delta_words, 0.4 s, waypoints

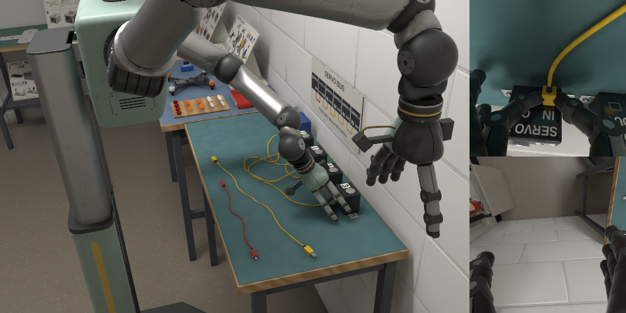R 248 455 625, 0 100 0, -23 0 97, 126, tips 0 -75 145, 23 74 147, 0 74 147, -23 74 147. L 244 856 1194, 53 85 7, -18 4 98, 9, tips 0 16 144, 23 -78 145, 0 -11 146, -23 -78 145. Base. Camera 888, -3 50 87, 100 6 0

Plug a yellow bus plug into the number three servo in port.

R right 1 tipaway 0 L left 1 tipaway 0 open 3t500502499i500501500m500498499r500500499 B500500500
